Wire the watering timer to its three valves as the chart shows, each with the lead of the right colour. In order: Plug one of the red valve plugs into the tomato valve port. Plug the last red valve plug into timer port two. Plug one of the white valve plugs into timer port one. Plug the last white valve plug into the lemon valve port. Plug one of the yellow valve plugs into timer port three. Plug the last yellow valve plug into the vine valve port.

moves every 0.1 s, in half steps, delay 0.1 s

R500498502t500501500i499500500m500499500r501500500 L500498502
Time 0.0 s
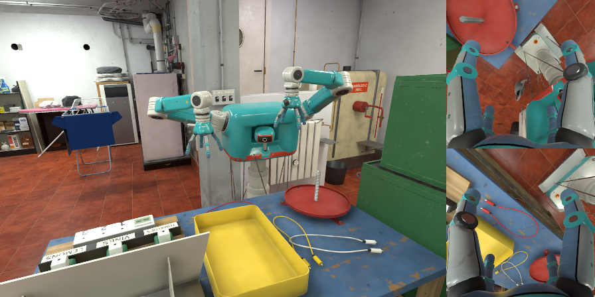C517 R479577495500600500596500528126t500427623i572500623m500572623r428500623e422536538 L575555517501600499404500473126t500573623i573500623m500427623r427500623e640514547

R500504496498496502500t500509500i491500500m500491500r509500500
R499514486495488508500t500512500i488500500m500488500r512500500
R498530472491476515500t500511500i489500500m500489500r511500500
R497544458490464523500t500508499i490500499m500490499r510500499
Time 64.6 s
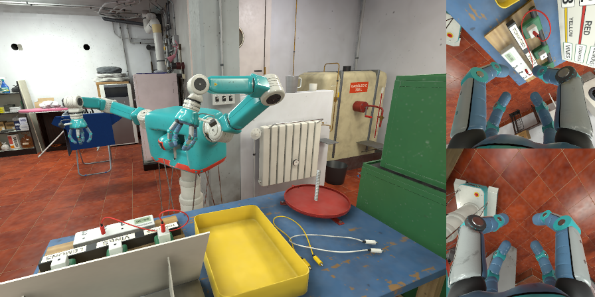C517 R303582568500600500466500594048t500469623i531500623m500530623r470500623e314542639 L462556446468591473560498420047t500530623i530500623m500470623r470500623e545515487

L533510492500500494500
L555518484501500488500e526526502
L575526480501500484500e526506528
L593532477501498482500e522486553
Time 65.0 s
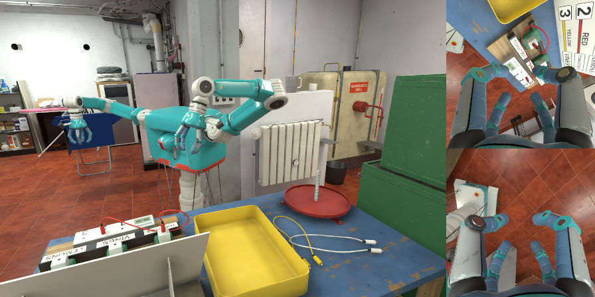C517 R303582568500600500466500594048t500469623i531500623m500530623r470500623e314542639 L475561442477594474560493420047t500530623i530500623m500470623r470500623e550519489

L604538472502498478500e516478559
L608542472502498476500
L606540470502498478500
L606538470500500478500e510502525
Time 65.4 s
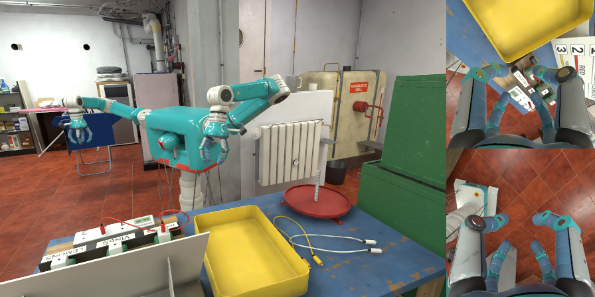C517 R303582568500600500466500594048t500469623i531500623m500530623r470500623e314542639 L500570436493597476559484421047t500530623i530500623m500470623r470500623e553515500

L608540470500500478500e509506515
L606542470502498476500e505500512
L606540470502498476500
L606540470500498478500
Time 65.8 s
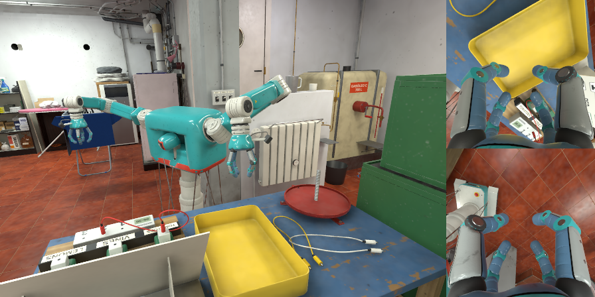C517 R303582568500600500466500594048t500469623i531500623m500530623r470500623e314542639 L524580429510597477556476421047t500530623i530500623m500470623r470500623e554516503

L606540470500498478500
L606542472500500478500
L606542470500500478500
L606542470502498478500
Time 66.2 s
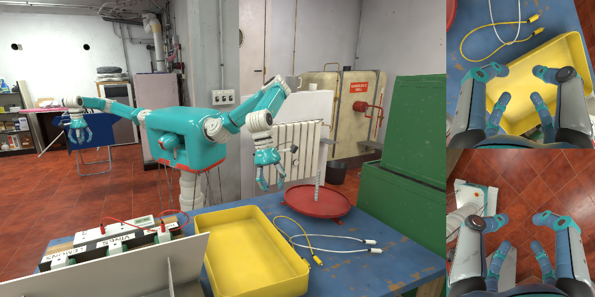C517 R303582568500600500466500594048t500469623i531500623m500530623r470500623e314542639 L545588424524595478552469421047t500530623i530500623m500470623r470500623e554516501

L606542470502498478500
L606542470500498478500
L604542470500498476500
L604544470500500476500
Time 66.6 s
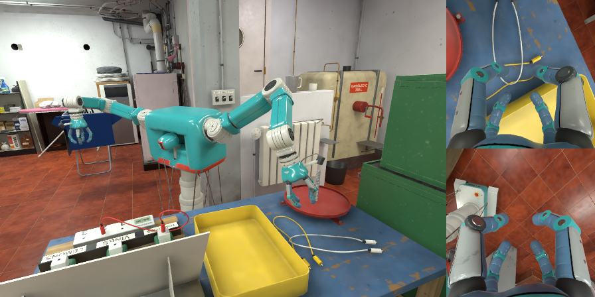C517 R303582568500600500466500594048t500469623i531500623m500530623r470500623e314542639 L572599416542589481547461421047t500530623i530500623m500470623r470500623e554520493

L606544470500500478500
L606544470500498478500
L606544470500498478500
L604546470502498478500
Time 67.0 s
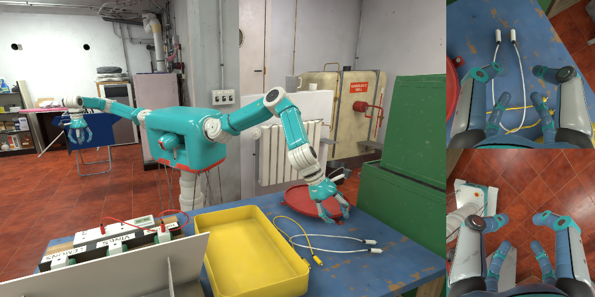C517 R303582568500600500466500594048t500469623i531500623m500530623r470500623e314542639 L593608411555582482541455420047t500530623i530500623m500470623r470500623e554530483

L602546470500498478500
L594544473501500480500
L582540476501500484500
L559530482499500488500
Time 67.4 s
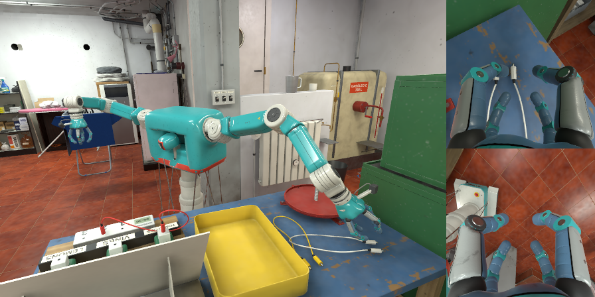C517 R303582568500600500466500594048t500469623i531500623m500530623r470500623e314542639 L614617405566573484535451420047t500530623i530500623m500470623r470500623e553546473

L535520489499500492500
L516510497
L504502500
hold
